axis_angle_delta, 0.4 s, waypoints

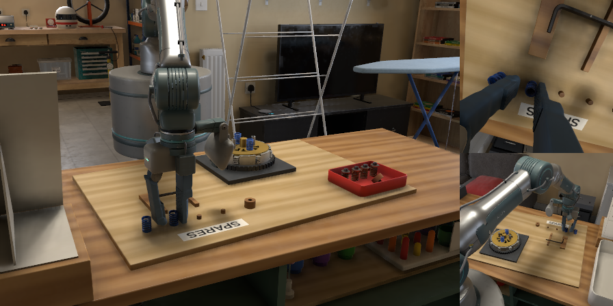R 714 -247 31, 1 -1 -100, 0 100 -1, 29. Base. Camera 1462 -563 431, -82 47 -32, 49 87 1

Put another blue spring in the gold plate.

position: -0.1 0.0 0.0; rotation: 0.73 0.44 0.52 0.1; gripper: 0.0
base: 0.0 0.0 0.0
